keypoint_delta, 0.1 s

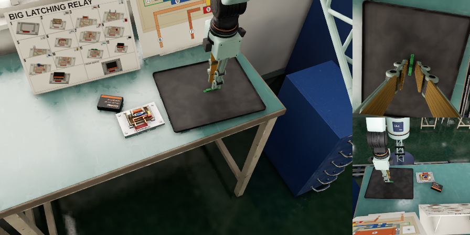R 164 919 849, 0 100 0, 31 0 -95, 23. Camera 975, 2 81 59, 100 -2 0

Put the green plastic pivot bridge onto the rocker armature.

R495517498499500500499500501
